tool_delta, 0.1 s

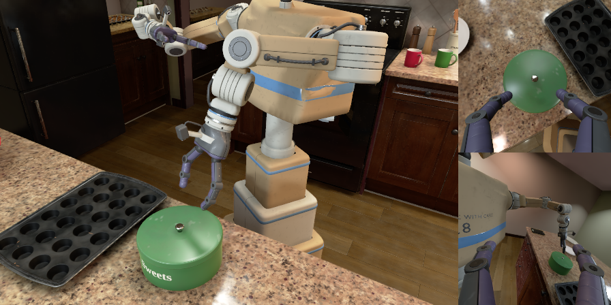R -136 255 1126, 67 7 -74, -70 -30 -66, 126, tips 0 -74 146, 0 74 147. L -71 445 616, -34 91 -23, -56 0 83, 74, tips 0 45 146, 0 -46 146. Camera 616, 0 49 87, 100 0 0

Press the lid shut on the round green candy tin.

R500500500500500500500 L500500496500499500501t500501500i500500501
